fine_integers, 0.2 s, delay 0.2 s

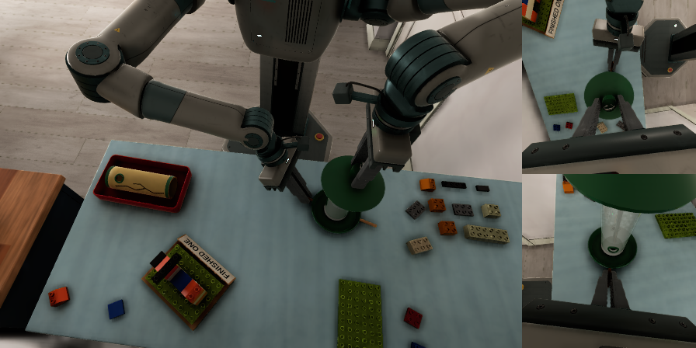R 526 169 22, 9 55 -83, 99 -16 0, 7. L 540 254 219, 0 -1 -100, -99 -13 0, 41. Camera 868 135 725, -47 -12 -87, -26 97 1
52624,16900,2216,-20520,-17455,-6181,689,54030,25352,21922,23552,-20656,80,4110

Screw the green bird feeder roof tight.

52623,16898,2122,-20494,-17424,-6212,0,54028,25394,21943,24311,-19735,76,110
